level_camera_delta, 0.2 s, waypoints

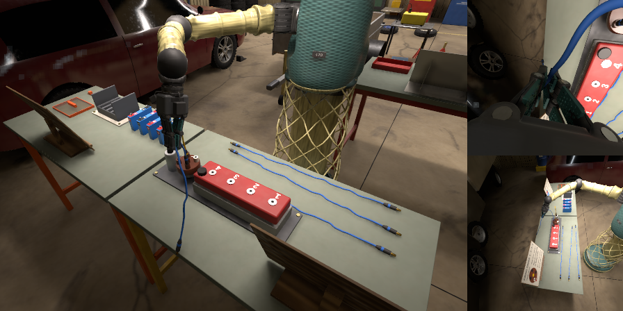R -207 472 658, -10 93 -37, 72 32 62, 5. Camera 815, -2 63 78, 100 4 0

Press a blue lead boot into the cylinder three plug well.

R520478504492489486495
